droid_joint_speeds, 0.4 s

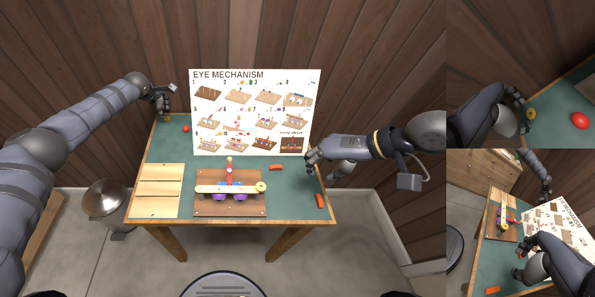R joints 68 85 -75 130 96 -50 -20, 389 -249 1033, 0 0 -100, 49 87 0, 29, tips 15 25 125, 24 68 125, 6 69 125, -10 40 66, -22 39 59. L joints 69 27 -74 49 56 -48 28, 751 244 920, 0 -1 -100, -100 1 0, 37, tips 15 -21 124, 24 -72 125, 6 -73 126, -10 -40 66, -21 -39 59. Torso joints 768. Base. Head 0 52. Camera 126 -1 1472, 61 0 -79, 0 -100 0

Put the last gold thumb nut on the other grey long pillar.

[0.00, 0.00, 0.00, -0.01, 0.01, 0.00, -0.01, 0.70, 0.000, 0.000, 0.000, 0.000, 0.000, 0.000, 0.000, 0.000, 0.000, 0.000, 0.000, 0.000, 0.000, 0.000, 0.000, -0.01, -0.09, -0.10, -0.19, 0.08, 0.14, -0.05, 0.62, 0.000, 0.000, 0.000, 0.000, 0.000, 0.000, 0.000, 0.000, 0.000, 0.000, 0.000, 0.000, 0.000, 0.000, 0.000, 0.001, 0.000, 0.000, 0.000, 0.00, 0.00]
